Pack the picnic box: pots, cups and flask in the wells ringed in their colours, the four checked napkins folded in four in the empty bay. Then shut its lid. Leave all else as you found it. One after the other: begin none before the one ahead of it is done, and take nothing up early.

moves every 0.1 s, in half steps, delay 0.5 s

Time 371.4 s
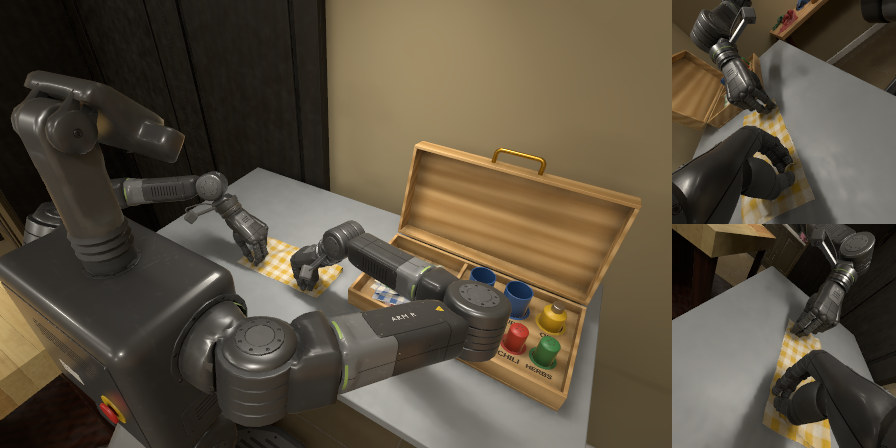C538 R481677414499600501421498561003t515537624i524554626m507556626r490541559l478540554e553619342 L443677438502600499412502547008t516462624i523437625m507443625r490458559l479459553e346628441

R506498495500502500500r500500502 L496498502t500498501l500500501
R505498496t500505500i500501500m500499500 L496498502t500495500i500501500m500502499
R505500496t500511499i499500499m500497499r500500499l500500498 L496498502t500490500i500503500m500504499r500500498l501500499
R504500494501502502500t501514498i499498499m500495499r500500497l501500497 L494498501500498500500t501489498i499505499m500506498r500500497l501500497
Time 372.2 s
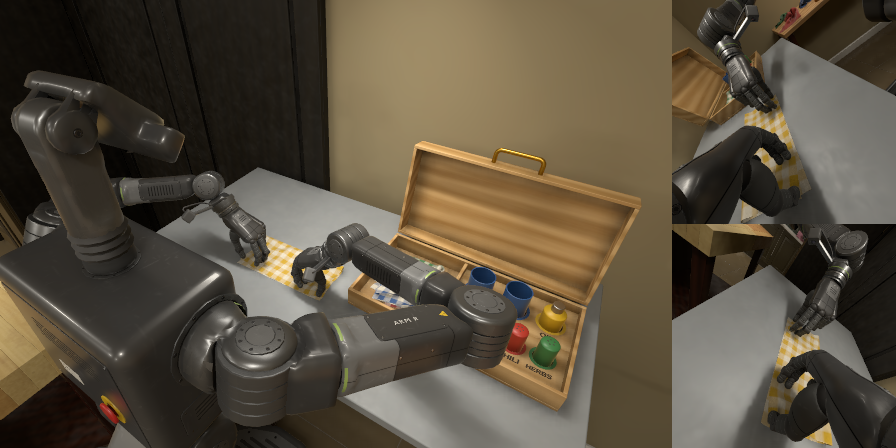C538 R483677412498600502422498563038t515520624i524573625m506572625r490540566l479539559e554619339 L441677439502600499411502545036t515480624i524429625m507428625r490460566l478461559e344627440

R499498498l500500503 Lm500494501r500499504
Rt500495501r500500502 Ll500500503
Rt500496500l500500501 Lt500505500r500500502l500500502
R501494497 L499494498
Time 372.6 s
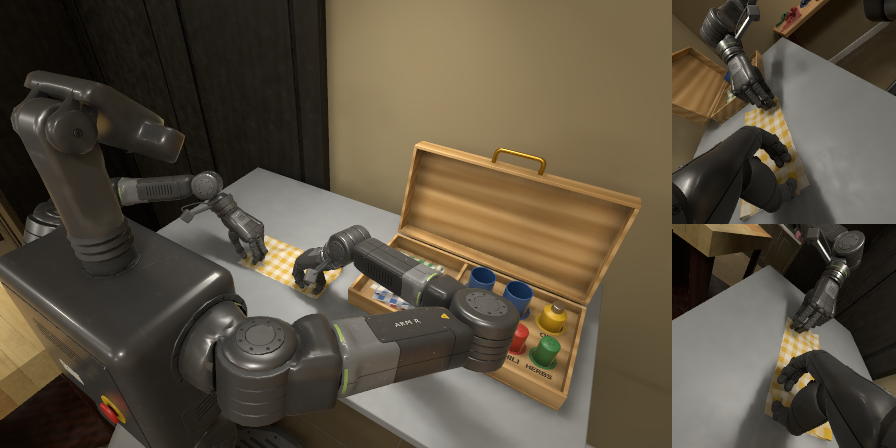C538 R484677412498600502423497564023t516531622i523571625m506567624r490540562l479539556e554619338 L440677440502600499411502545023t516471623i523433625m507433624r490460562l479460556e343627440

R501488497499500498500t500496500 L499486498t500504500
R499476498t500498500 L501476497t500501500
R499468498499500498500t500501500e501478506 L501468497501500502500t500499500
R500464500499500498500e503474505 L501464497
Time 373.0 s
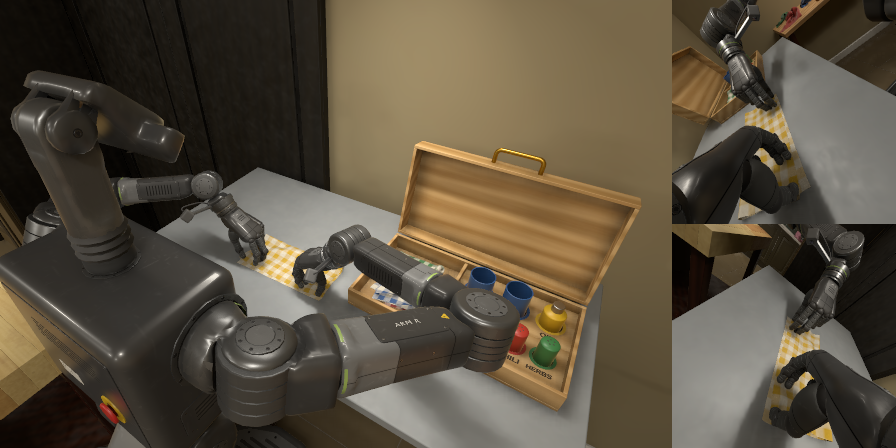C538 R483677412498600502423497564034t515523624i524573625m507572625r490540565l479539559e554619338 L440677440502600499411502545033t515476624i524428625m507428625r490459565l479461559e343627440

R499466498 L501464497501500502500
R499470498499500498500 L499470498501500502500
R499476498499500498500 L500478500
R499486498 L501488497501500502500
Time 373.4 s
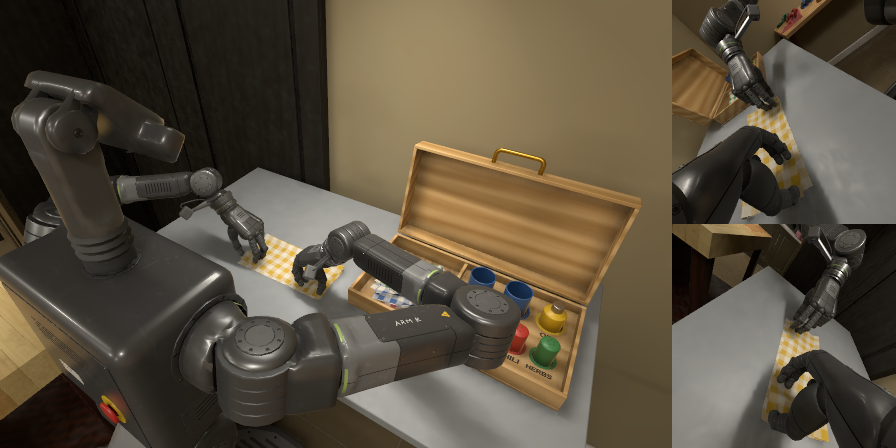C538 R483674412499600501423498564038t515519624i524573625m507572625r490540566l479539560e554618338 L440674440502600499411502545037t515480624i524428625m507428625r490460566l479461560e343626440

L501494497
hold
hold
R495498507500498500500t500497500i500503500m500503500 L496492502
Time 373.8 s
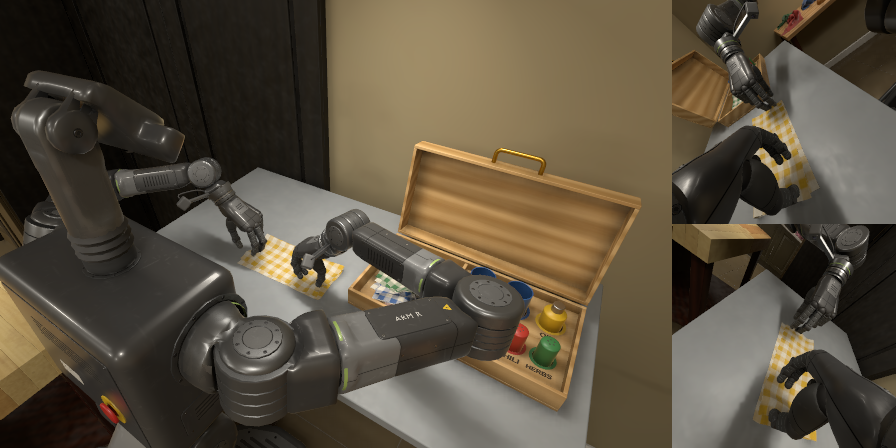C538 R484667412500600501423500564036t515521624i524573625m507572625r490540566l479539560e555614339 L440667440500600499410501545036t515479624i524428625m507428625r490460566l479461560e344624441

R487496515500496500500 L491484504500498500500
R478494528500494500500 L483474511500496500500
R471492541500492500500 L475466517500496500500
R464494553500490500500 L465458524502494499500
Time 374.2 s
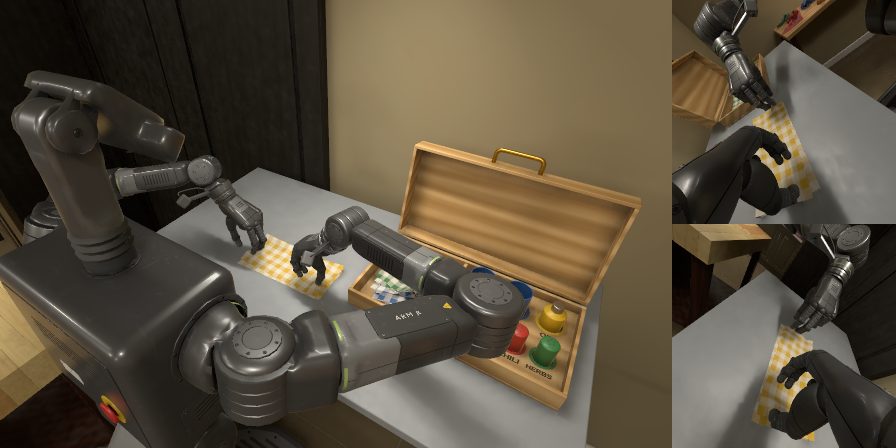C538 R483666412500600500423500564036t515521624i524573625m507572625r490540566l479539560e555613340 L440666440500600500411500545036t515479624i524428625m507428625r490460566l479461560e344623441

R459496558500488500500 L459454529500492500500
R459504558500490500500 L454454534500492500500
R462514554502492499500e461506557 L453458536500492500500
R468528544502494499500 L457466530500492500500
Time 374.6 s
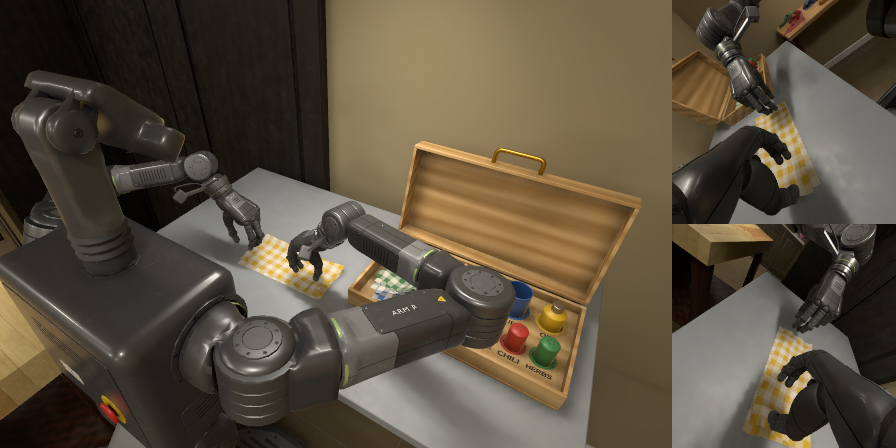C538 R480666416500600500421500561042t515518624i524575625m507575625r490540566l479539560e553613344 L438663442500600500410500543036t515479624i524428625m507428625r490460566l479461560e343622441

R476536534 L465474524500494500500
R486536518501498502500 L475482517501496502500
R496528506 L486486511
R500518500
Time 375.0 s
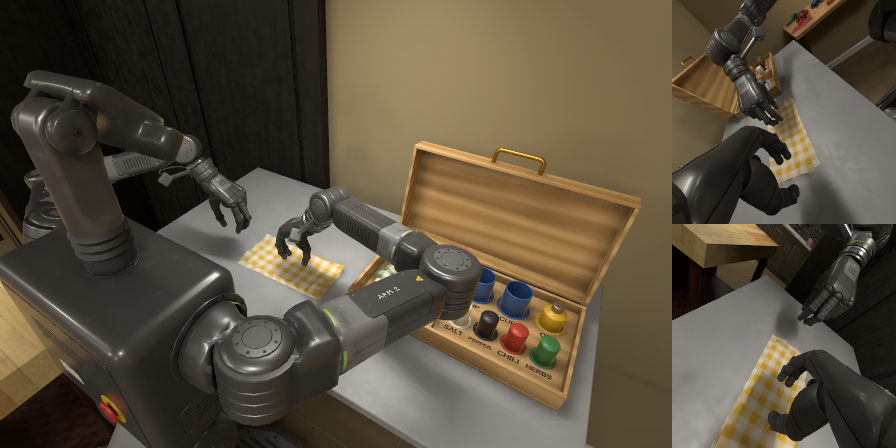C538 R472666429500600499417501555042t515518624i524576625m507575625r490540566l479539560e545615358 L429654449500600500408500538036t515479624i524428625m507428625r490460566l479461560e336617438

R501512497
R501508497
R501508497
R501504497 L499498498500498500500
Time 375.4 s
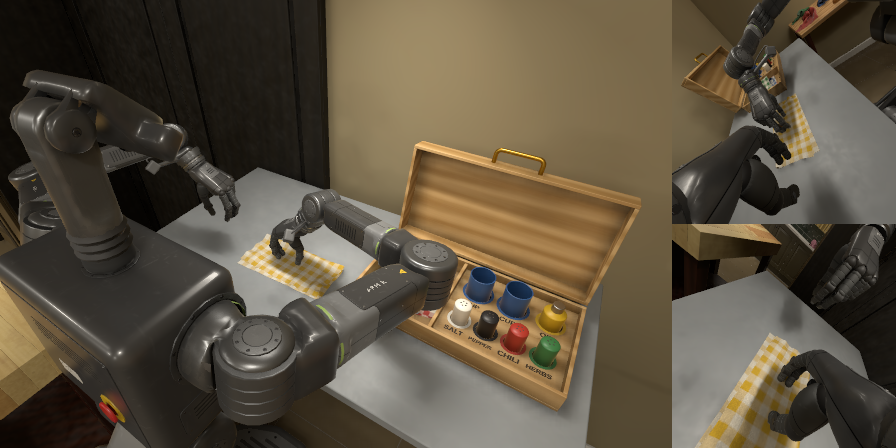C538 R467673435500600499415500553042t515518624i524576625m507575625r490540566l479539560e539618365 L422649454500600500406500534036t515479624i524428625m507428625r490460566l479461560e331614434

hold
R501500497 L501498497500500500500
hold
hold
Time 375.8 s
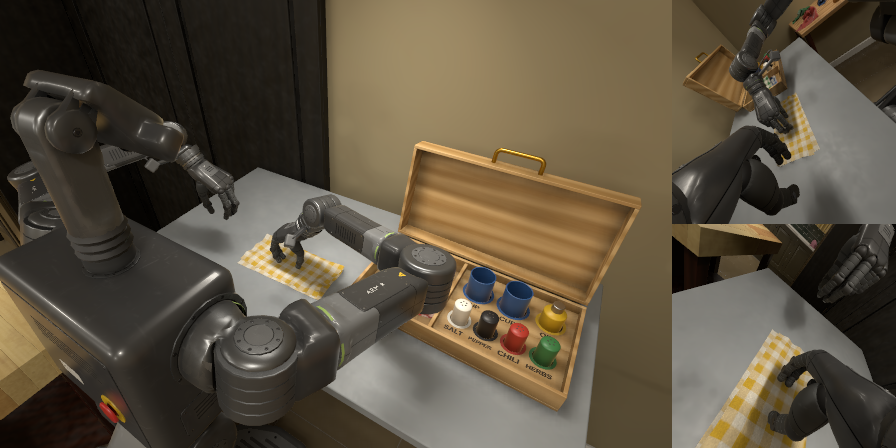C538 R468677436500600500415500553042t515518624i524576625m507575625r490540566l479539560e538620365 L421649454500600500406500534036t515479624i524428625m507428625r490460566l479461560e331614434

Rt500505500i500495500m500496500
hold
Rt500505500i500495500m500496500
Rt500504500i500494500m500496500
Rt500504500m500496500
Rt500504500i500494500m500496500
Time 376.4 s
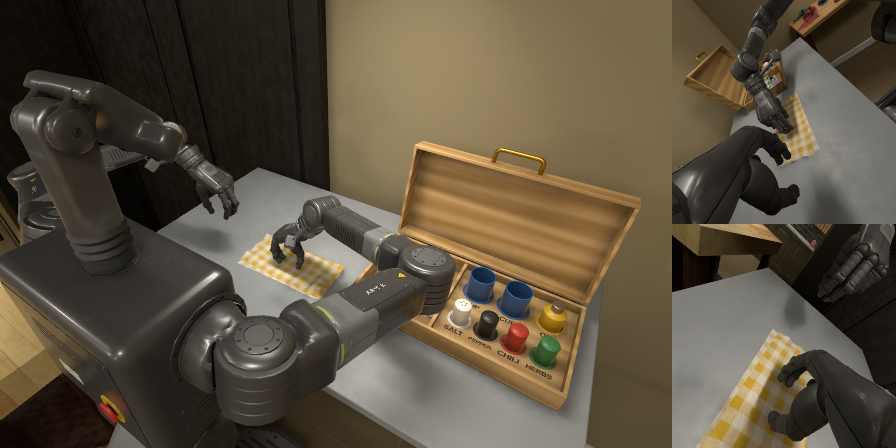C538 R467677436500600500415500553042t515518624i524575625m507575625r490540566l479539560e538621365 L421649454500600500406500534036t515479624i524428625m507428625r490460566l479461560e331614434

Rt500504500i500494500m500496500
Rt500504500i500494500m500496500
Rt500504500i500494500m500496500
Rt500505500i500494500m500496500
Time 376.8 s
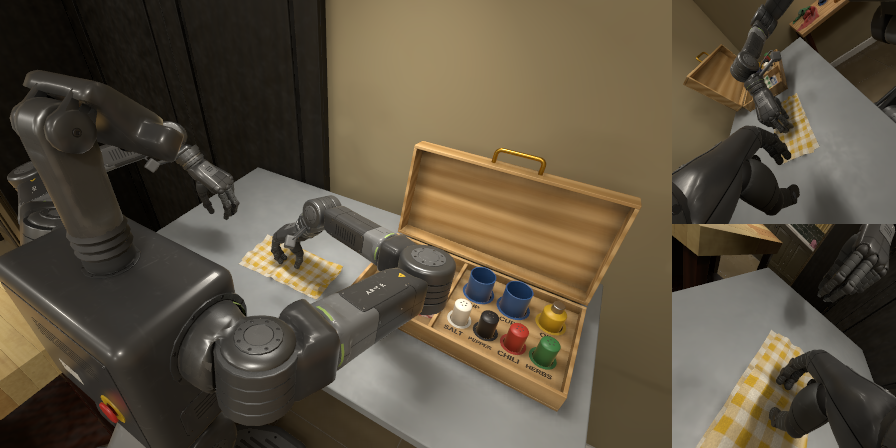C538 R467677436500600500415500553031t515523624i524569626m506569625r490540566l479539560e538621365 L421649454500600500406500534036t515479624i524428625m507428625r490460566l479461560e331614434

Rt500505500i500494500m500496500
Rt500505500i500494500m500496500
Rt500505500i499494500m500496500
Rt500505500i499493499m500495500
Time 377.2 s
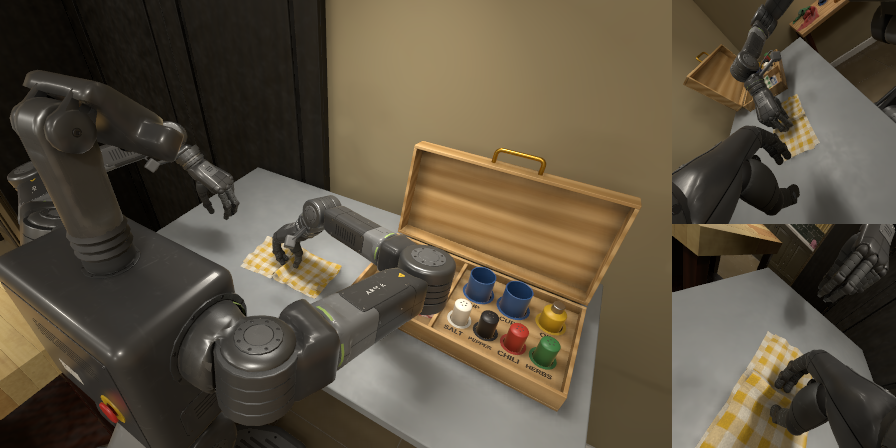C538 R467677436500600500415500553021t515527624i524562626m506564625r490540566l479539560e538621365 L421649454500600500406500534036t515479624i524428625m507428625r490460566l479461560e331614434

Rt500505500i499493499m500495500
Rt500506499i500494498m500495500
Rt500507500m500495500
Ri500497499m500495500
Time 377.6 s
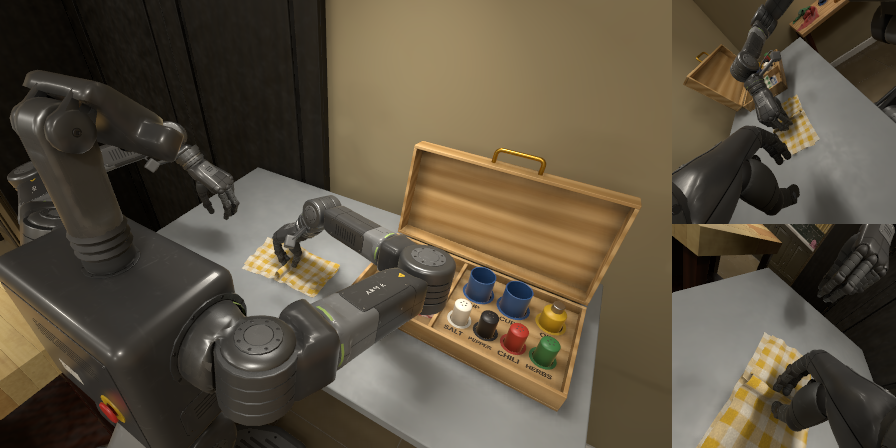C538 R467677436500600500415500553010t515532625i524555626m506559625r490540566l479539560e538621365 L421649454500600500406500534036t515479624i524428625m507428625r490460566l479461560e331614434

Rt500502499m500494499
Rt501504499i499499500m500497499
Rt501511497i498499499m499496498r500500499
Rt501516496i498497499m499495497r500500497l500500498
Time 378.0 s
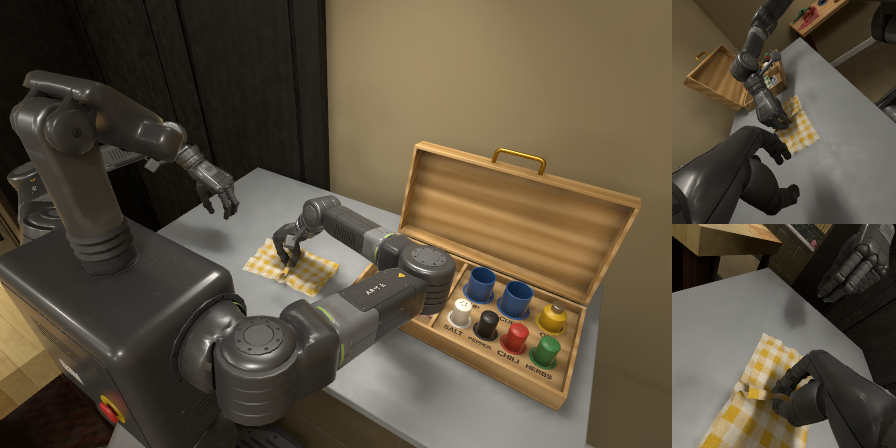C538 R467677436500600500415500553001t515535625i524549625m507555626r490540566l479539560e538621365 L421649454500600500406500534036t515479624i524428625m507428625r490460566l479461560e331614434

Rt502518495i498495498m499494497l501500497
Rr500500497
Rr500500497l501501497
Rr500500497
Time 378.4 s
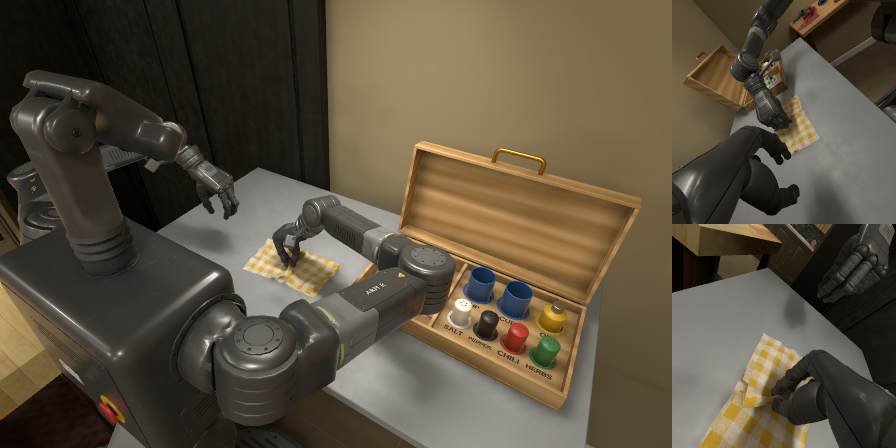C538 R467677436500600500415500553000t514535626i524549625m507552626r490540566l479539560e538621365 L421649454500600500406500534036t515479624i524428625m507428625r490460566l479461560e331614434

Rr500500497l500500498
Rr500500497l500500498
Rl500500498
Rr500501498l500501498
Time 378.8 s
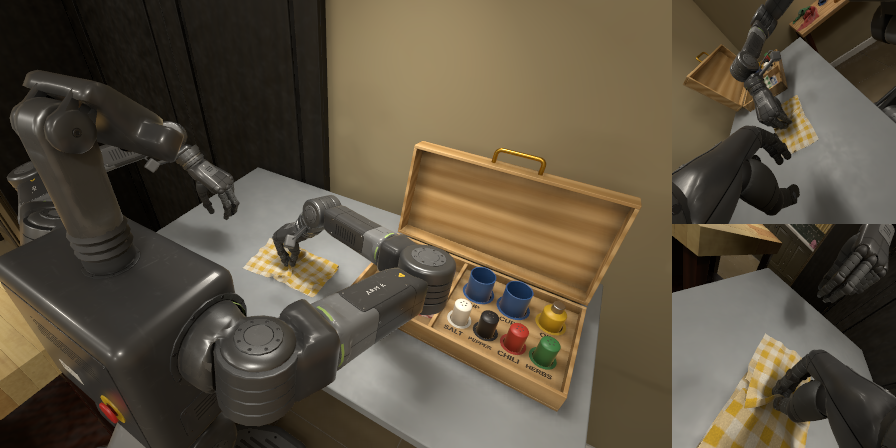C538 R467677436500600500415500553000t514538625i524550626m507552626r490540563l479539557e538621365 L421649454500600500406500534036t515479624i524428625m507428625r490460566l479461560e331614434

Rl500501498
Rr499501498
R501496497r499501499l500501499
R501488497l500501499
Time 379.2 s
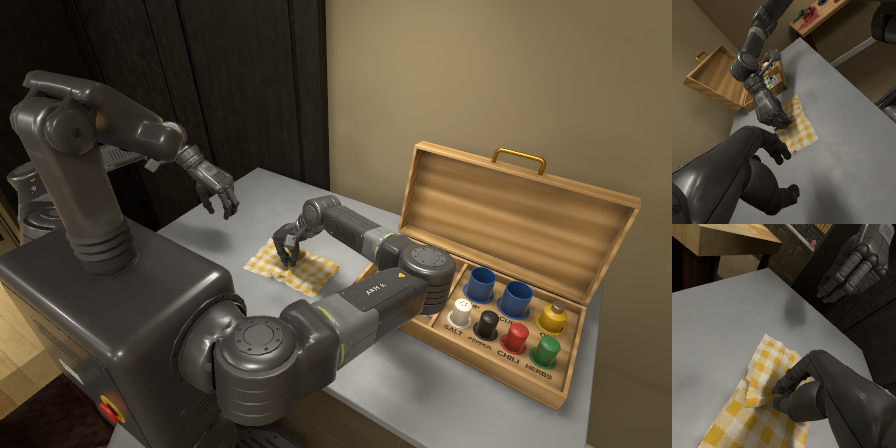C538 R467677436500600500415500553000t514538625i524550626m507552626r491540559l479540554e538621365 L421649454500600500406500534036t515479624i524428625m507428625r490460566l479461560e331614434

R501478497t502516495r500502499
R501468497
R500466496t503515495
R501466497
R501466497e504476503
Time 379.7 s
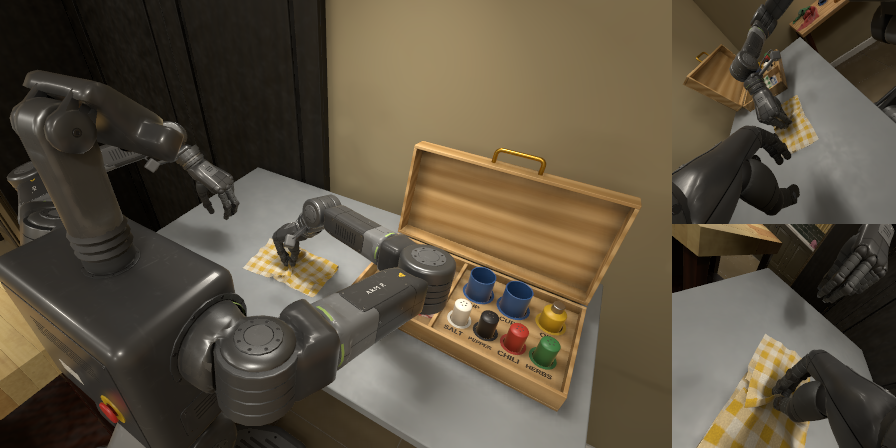C538 R468676435500600500415500553000t514538625i524550626m507552626r490541557l478541551e538621365 L421649454500600500406500534036t515479624i524428625m507428625r490460566l479461560e331614434

R501468497 Le497494499
R501472497
R501478497
R501488497 L500498496
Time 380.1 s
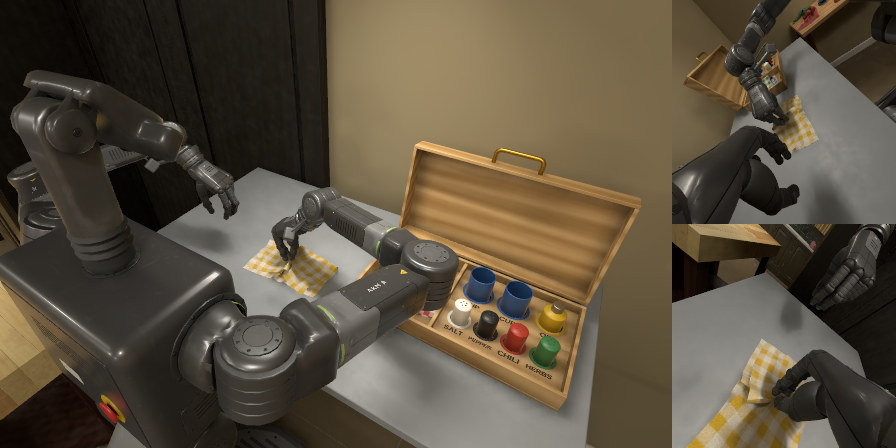C538 R467670435500600500415500553000t513539625i524550626m507552626r490543556l478542551e539618365 L421649454500600500406500534036t515479624i524428625m507428625r490460566l479461560e331614434

hold
hold
hold
hold
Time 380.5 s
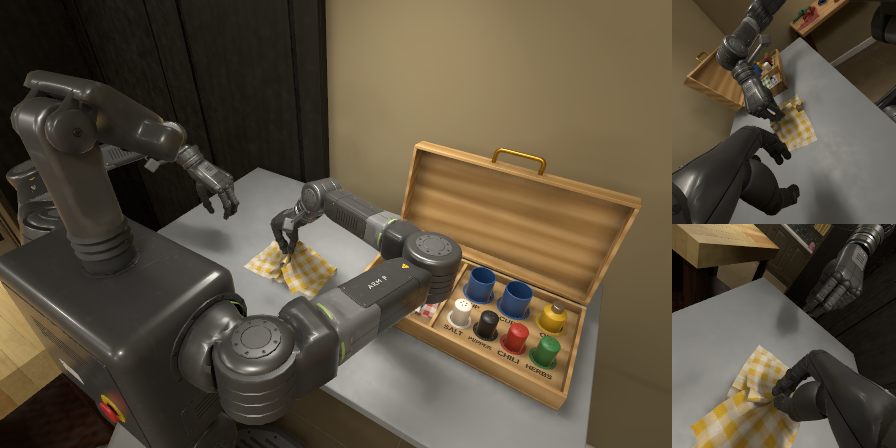C538 R468665435500600500415500553000t513539625i524550626m507552626r490543556l478542551e540614365 L421649454500600500406500534036t515479624i524428625m507428625r490460566l479461560e331613434

R501502497t503511496i499497498m499496497r500500501l500500501
R501504497t502498499i501511502m500507499r500500503l500500503
R501506497t502485499i500517501m500518499r500498508l501498506
R501506497t501480500i500520500m500519500r500498508l501498507
R502508499i499516499m500515500
R502508499i500509499r500499503l500499503
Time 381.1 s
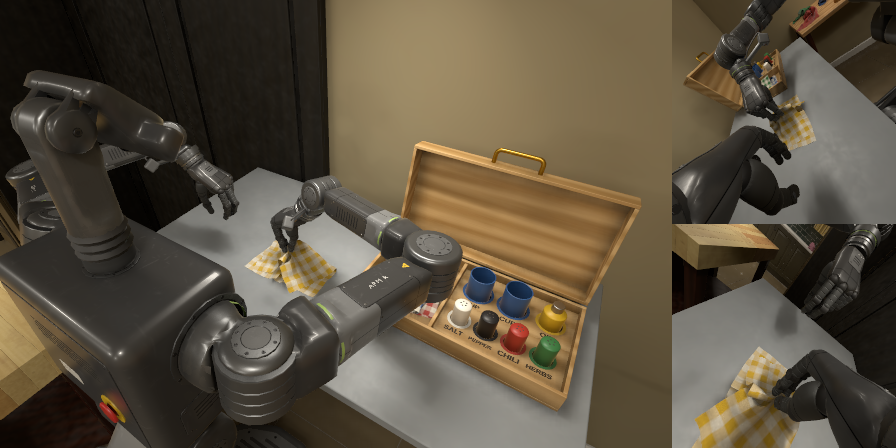C538 R468664435500600500415500553000t513539625i524550626m507552626r490543556l478542551e540613365 L421649454500600500406500534036t515479624i524428625m507428625r490460566l479461560e331613434

R501506497m500502500
R501506497
R502506499
R502508499
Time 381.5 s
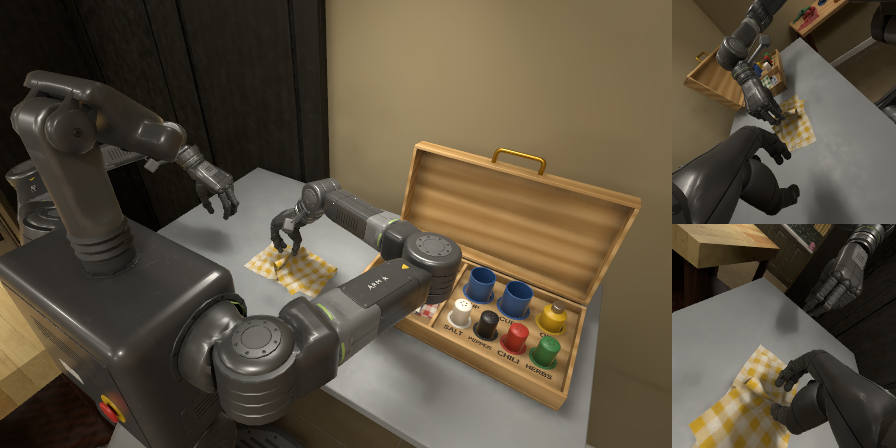C538 R468666435500600500415500553029t515525624i524568626m506570625r490541564l479540558e540614365 L421649454500600500406500534036t515479624i524428625m507428625r490460566l479461560e331613434

R501508497
R501506497
hold
hold
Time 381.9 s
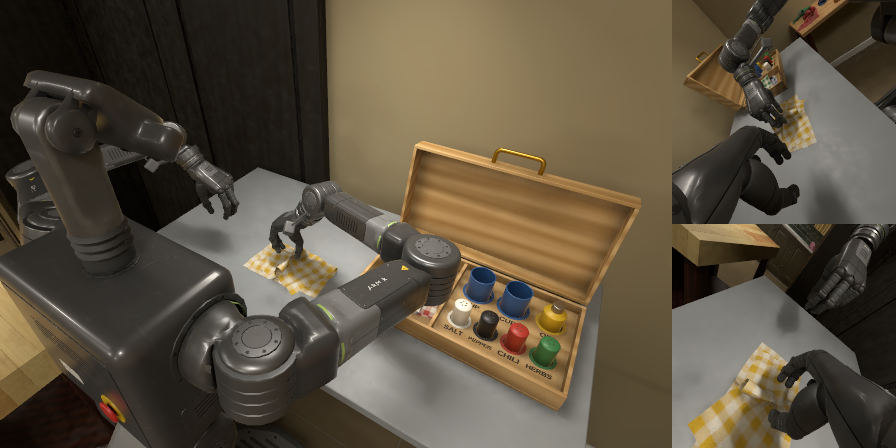C538 R468668435500600500415500553039t515520624i524574626m506574625r490540566l479539560e540615365 L421649454500600500406500534036t515479624i524428625m507428625r490460566l479461560e331613434

R501498497
hold
hold
R501490497 L506500495500502500500t500501500i500498500m500499500
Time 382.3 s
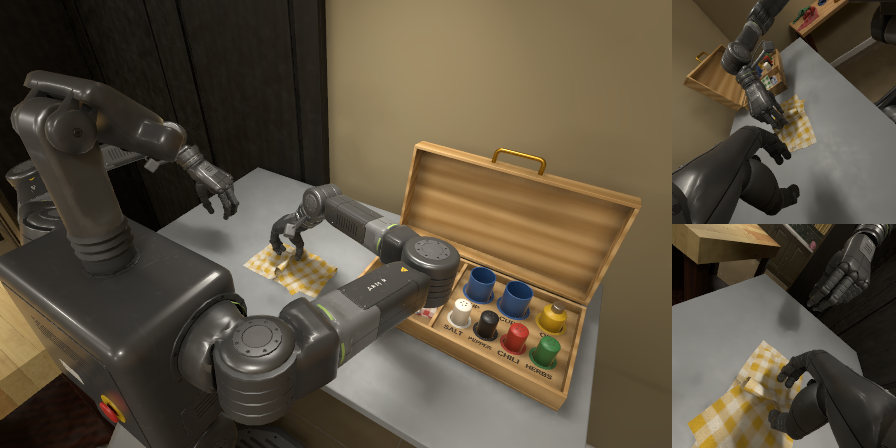C538 R468669436500600500415500553039t515520624i524574626m506574625r490540566l479539560e539616365 L421649454500600500406500534036t515479624i524428625m507428625r490460566l479461560e331613434

R503478496 L513504489501504502500
R504464494 L523512482501506502500m500499500
R507456488 L531516476502508504500t500501500
R515460471499500498500 L539520470502512504500
R525468455498500496500 L543522466502514504500
R531484445498500496500 L547526464502514504500
R532496442498500496500e532486456 L545528465504512503500
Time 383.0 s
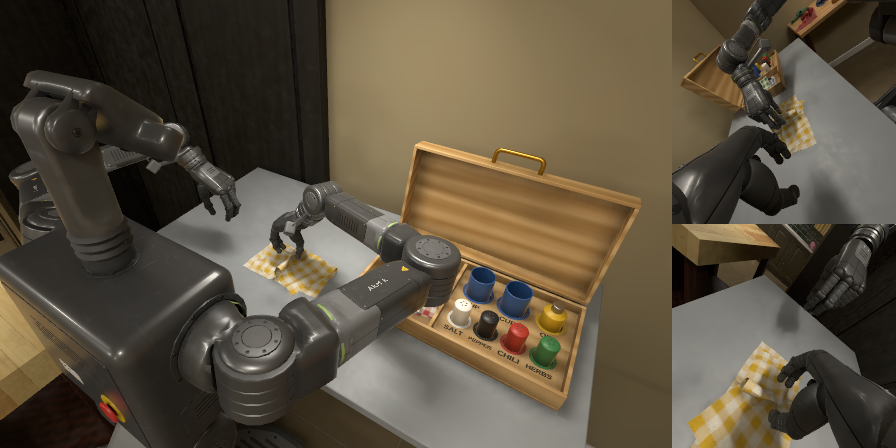C538 R468667436500600500415500553039t515520624i524574626m506574625r490540566l479539560e540616365 L423650453499600500407499536038t515479624i524426625m507427625r490460566l479461560e332613435

R531508440496500495500 L542534468503512501500
R530514443 L537536471501510502500
R526526452 L531536476501508502500
R520532464499500498500 L524534481
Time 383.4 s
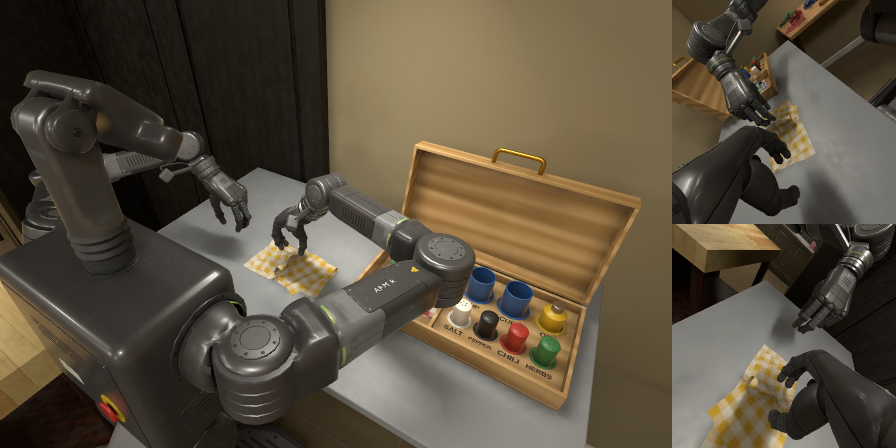C538 R472659429501600499415502553039t515520624i524574626m506574625r490540566l479539560e543612361 L431655447497600501410497544039t515480624i524426625m507427625r490460566l479461560e338617439

R513528476 L515526486500502500500
R506520486 L508516489499502498500
L504506494
R500502496
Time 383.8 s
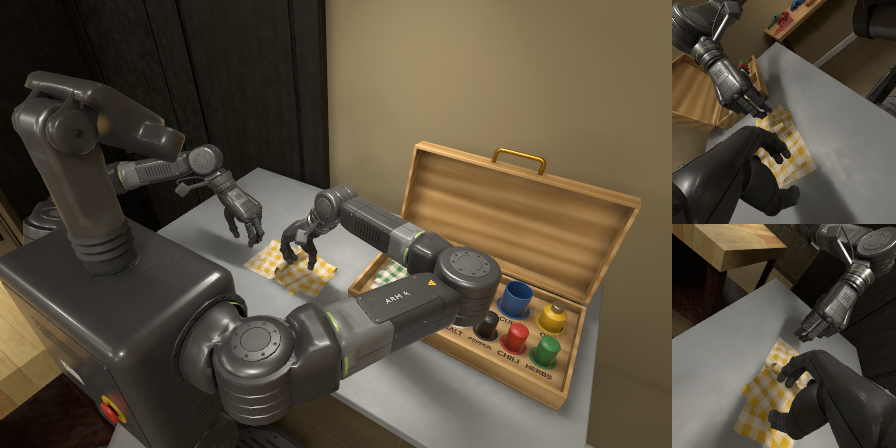C538 R479662417504600498415504553039t515520624i524574626m506574625r490540566l479539560e550610351 L439662441495600502414495551039t515480624i524426625m507427625r490460566l479461560e346622443

R499498498
hold
hold
hold
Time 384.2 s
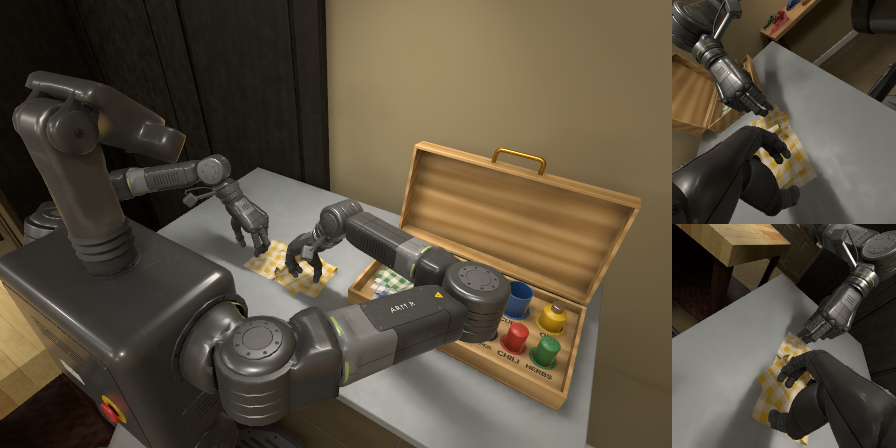C538 R481667413505600497415505553039t515520624i524574626m506574625r490540566l479539560e552613346 L442667439496600502415495552039t515480624i524426625m507426625r490460566l479461560e350625444

hold
R499498498 L499498498
hold
L499498498
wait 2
R498504496 L499506498
R498514496 L499514498
R500522496 L499520498
R501524497 L499522498e499500498
R501524497 L499524498
R501522497 L499522498
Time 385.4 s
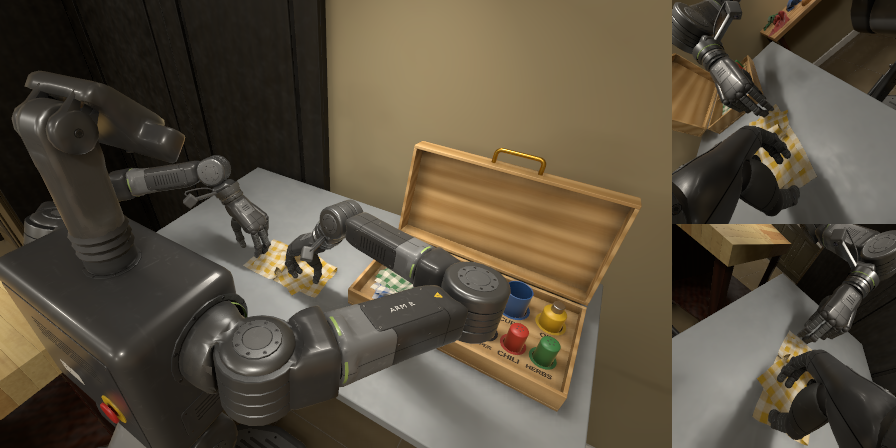C538 R481668413505600497415505553039t515520624i524574626m506574625r490540566l479539560e552613346 L442667439496600502415495553039t515480624i524426625m507426625r490460566l479461560e350625443

R500516496 L499516498
R501510497 L499510498
R499506498 L499506498
R499506498 L501504497
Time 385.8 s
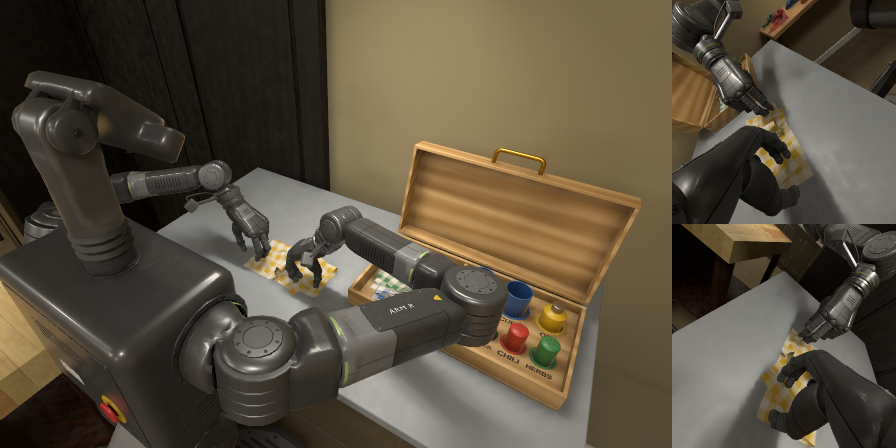C538 R481672413504600497415505553039t515520624i524574626m506574625r490540566l479539560e552616346 L442672439496600502415495553039t515480624i524426625m507426625r490460566l479461560e349626443

L501502497
hold
hold
R505500496500498500500i499500500 L496500500
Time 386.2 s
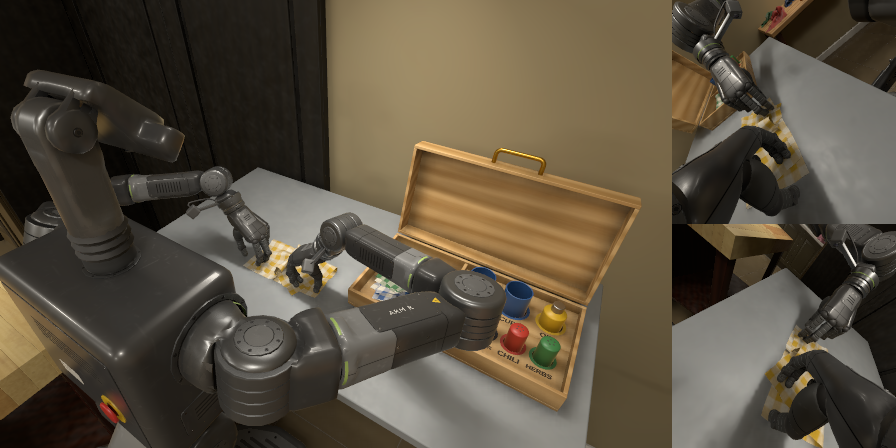C538 R481676413504600497415505553039t515520624i524574626m506574625r490540566l479539560e551618346 L442676439496600502415495553039t515480624i524426625m507426625r490460566l479461560e349627442

R511500495500496500500 L492500502
R513500494500494500500 L490500503m499499500
R513500494 L490500503
R513500496500496500500 L488500503501498502500
R513500496500494500500 L488500503
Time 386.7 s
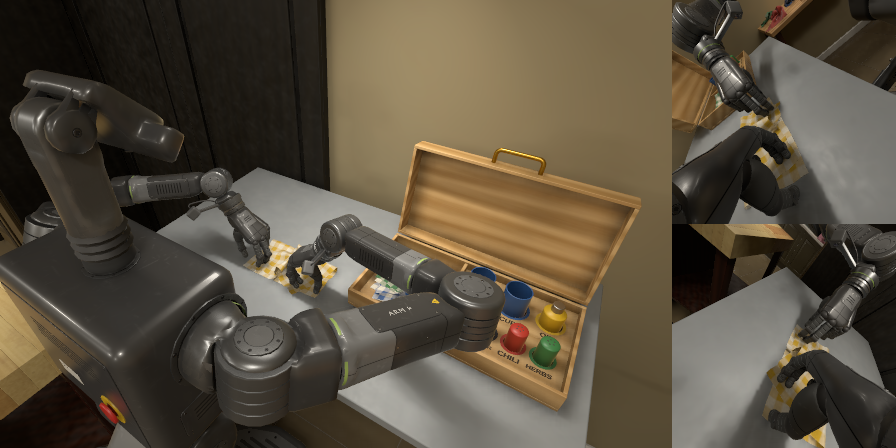C538 R481676413504600497415505553039t515520624i524574625m506574625r490540566l479539560e551618346 L442676439496600502415495553038t515480624i524427625m507427625r490460566l479461560e349627442

R513500496499494498500i501499500 L488500503
R513500494499494498500 L489500505
R513500496500494500500 L489500505m501500500
R513500494500494500500 L488500503i499501500
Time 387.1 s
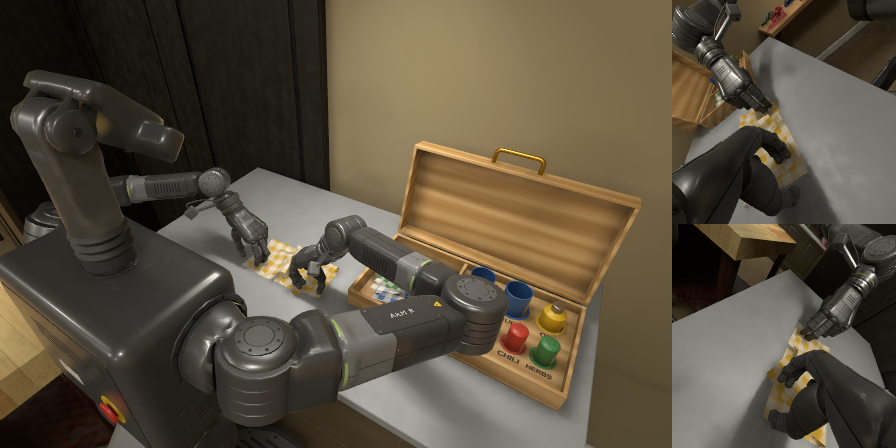C538 R483677412504600498414505550039t515520624i523574625m506574625r490540566l479539560e552618344 L441676440496600502415495552039t515480624i524426625m506426625r490460566l479461560e348627442

R513500496 L490500503
R513500496499496498500e503492496 L490500503500498500500
R513500496500494500500 L489500505
R513500496502494499500i499499500 L489500505i500502500
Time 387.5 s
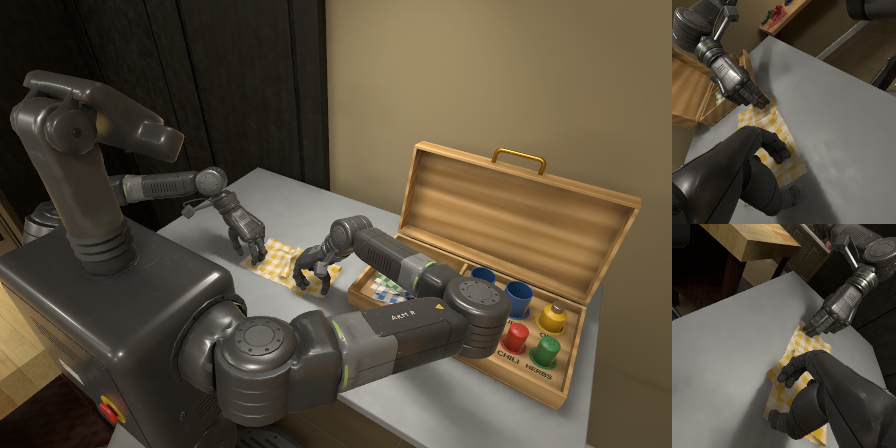C538 R486676412505600498412505547039t515520624i524574625m506574625r490540566l479539560e553618343 L438676441496600502415495552039t515480624i524426625m506426625r490460566l479461560e346626441

R513500494500494500500 L489500505
R513500496499494498500i499498500 L488500503
R513500496 L488500503i501502500
R513500496500496500500i500498500 L488500503501498502500
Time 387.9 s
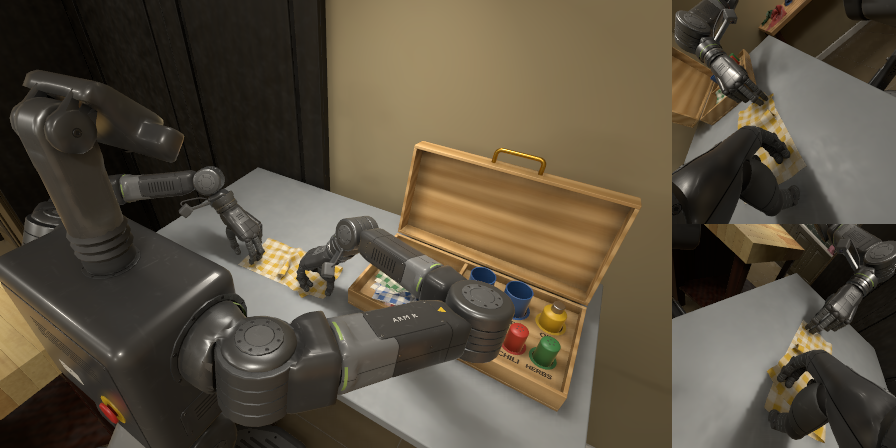C538 R488676411504600498410505543039t515520624i524574625m506574625r490540566l479539560e553618341 L436676442496600502414495551040t515480624i523425626m507426625r490460566l479461560e344626440

R513500496500494500500 L488500503
R513500496499494498500 L490500503
R513500494499494498500 L490500503i500501499m500501500
R511500495 L491500504
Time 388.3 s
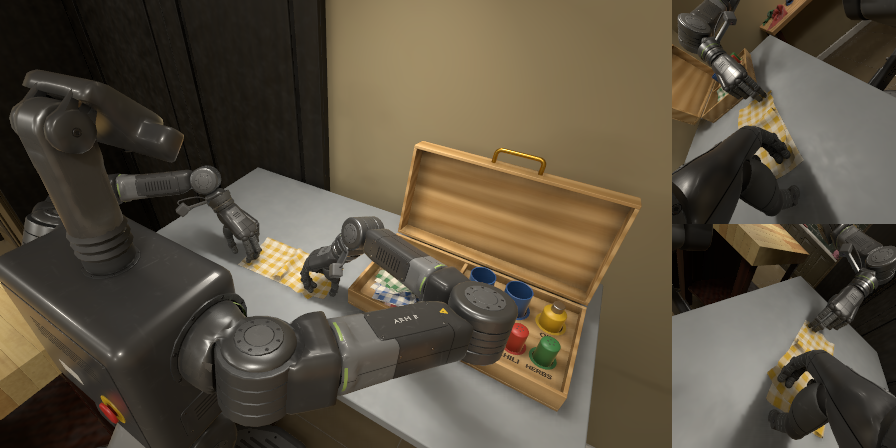C538 R491676410504600498408505539039t515520624i523575625m506574625r490540566l479539560e554618340 L434676443496600502414496551039t515480624i523426626m507426625r490460566l479461560e342625439

R507500496502498499500 Lm499501500
L497500499
Ri500497499 Li500499501
hold
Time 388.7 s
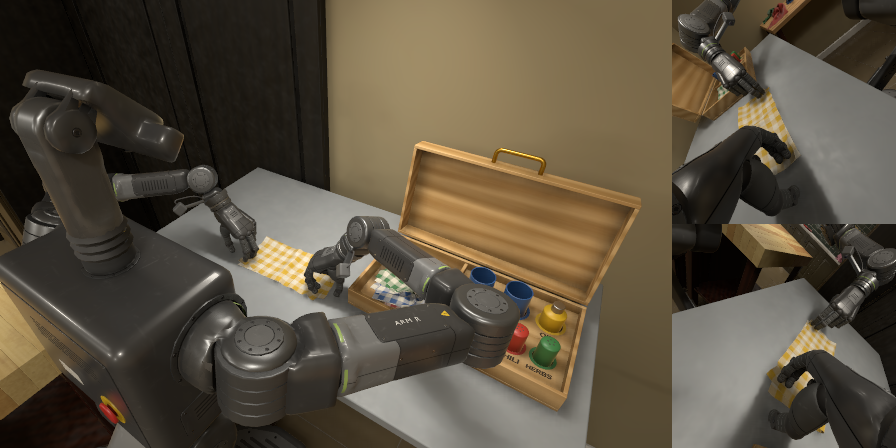C538 R493676410504600498407505536039t515520624i523574626m506574625r490540566l479539560e554618339 L432676444496600502414495550039t515480624i524427626m507426625r490460566l479461560e341624439

Lm500502500
hold
R502494499 L500496500
R502486499i500498500 L500488500i499499500
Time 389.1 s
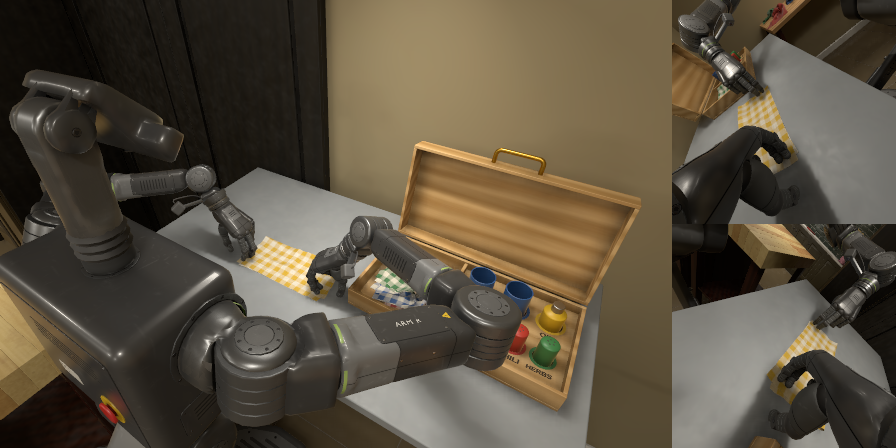C538 R495676409505600499406505534039t515520624i524575626m506574625r490540566l479539560e554618338 L431676445495600502414495550039t515480624i524427625m506425625r490460566l479461560e340624438

R500480500 L500480500
R499478498i500501500 L501476497i500499500m501500500
R498482496 L501482497m500499500
Ri500502500 L501490497m500499500
hold
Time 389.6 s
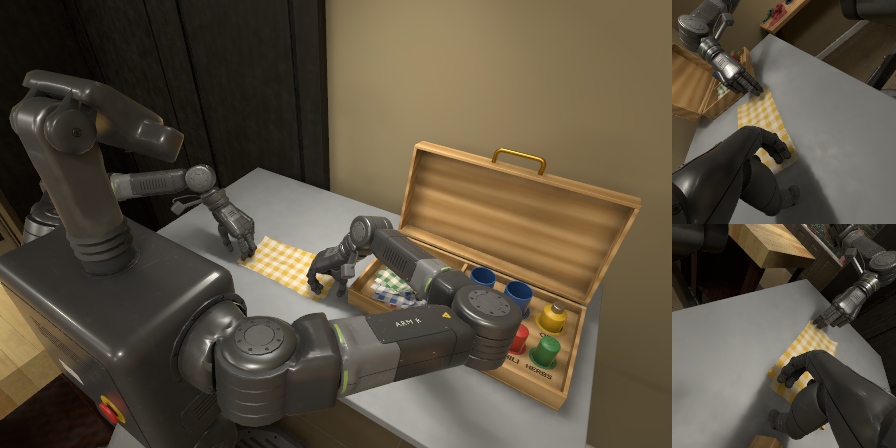C538 R495676409505600499406505534038t515520624i524572625m506574625r490540566l479539560e554618338 L431676445495600502414495550038t515480624i524427626m506427625r490460566l479461560e340624438

hold
R500498500t500499500m500501500 L499496498
R494494505t500494500i500506500m500507500 L497490499500498500500
R486488509501502502500t500490500i500510500m500510500 L496482502501496497500
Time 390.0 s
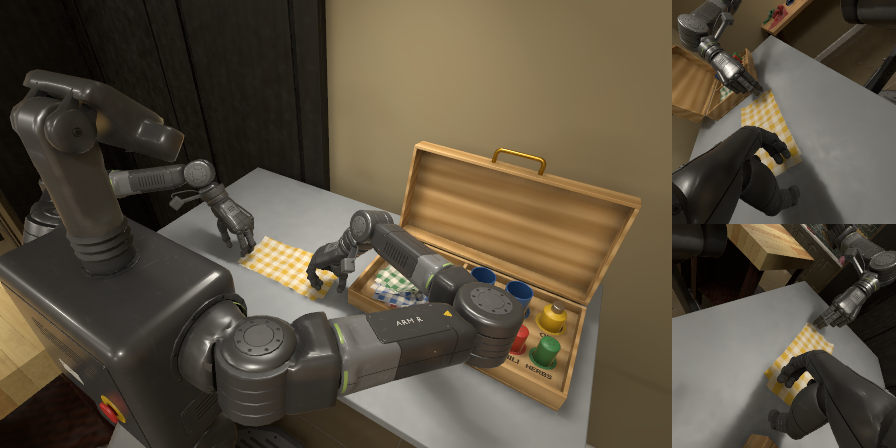C538 R495673409505600499406505534038t515520624i524573625m506574625r490540566l479539560e555616338 L431673445495600502414495550039t515480624i524426626m506427625r490460566l479461560e340623439

R476480519502506504500m500508500 L493472504498496496500
R465474528503508505500e492490529 L490460507498496496500
R454474538503510505500e485490543 L484446512498492496500
R449480545503512505500e478496551 L479438517498490496500
R444490550502512504500e474496555 L475436521498488496500
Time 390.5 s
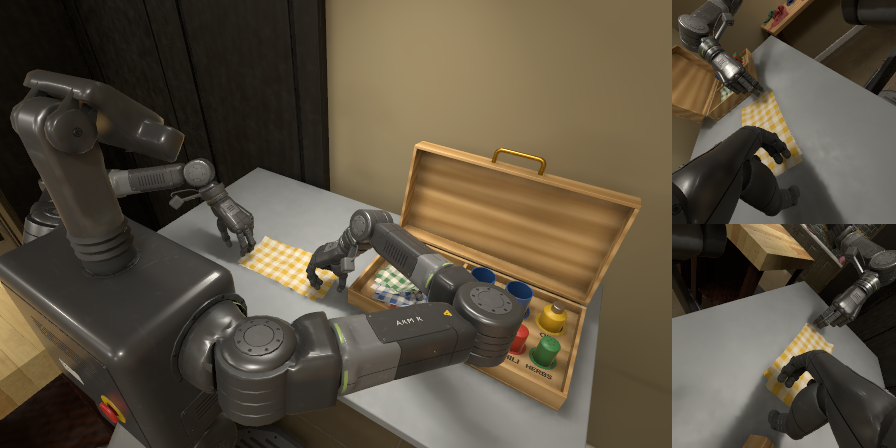C538 R494672410505600499406505534042t515519624i524575625m506576625r490540566l479539560e554616339 L431672445495600502413495550039t515480624i524426626m506426625r490460566l479461560e340623439

R442498550501512502500 L470440526498486496500
R444504550500512500500 L472452525499488498500
R446506549500510500500 L475462521500490500500
R455518540502508499500 L482474513500492500500
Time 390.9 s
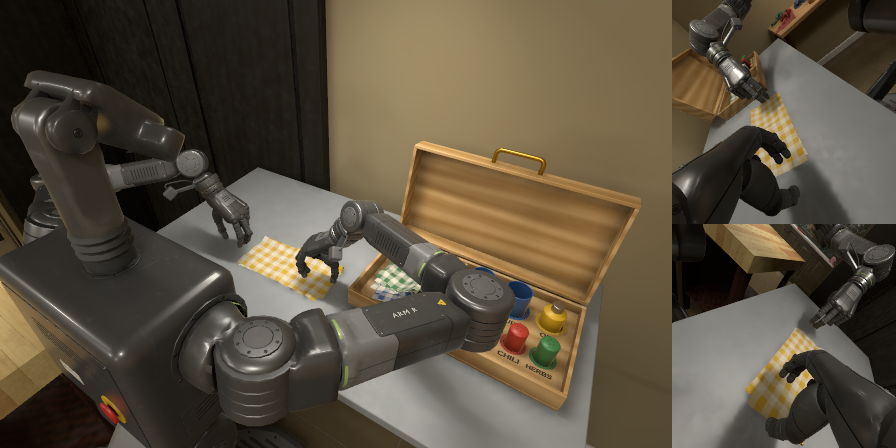C538 R487668416502600500408502539058t515510624i524583625m506583625r490540566l479539560e552615345 L429664447498600501411497546039t515480624i524426626m506426625r490460566l479461560e337620437

R466530530503506501500 L488484508500494500500
R481530516503504501500 L495490503
R494524505
R499518498
